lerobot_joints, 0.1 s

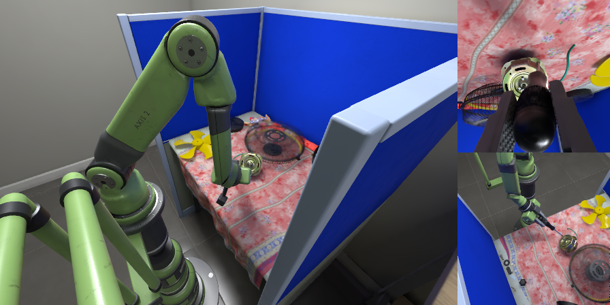R joints 34 36 141 89 49 166, 331 -36 137, 50 45 -74, -71 70 -6, 31. Camera 47 -410 645, 42 63 -65, 83 -56 0
{"j1.pos": 33.6, "j2.pos": 36.3, "j3.pos": 141.3, "j4.pos": 89.1, "j5.pos": 48.7, "j6.pos": 166.0, "grip.pos": 30}

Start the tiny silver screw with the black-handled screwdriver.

{"j1.pos": 33.3, "j2.pos": 36.2, "j3.pos": 140.7, "j4.pos": 89.5, "j5.pos": 48.5, "j6.pos": 164.1, "grip.pos": 1}
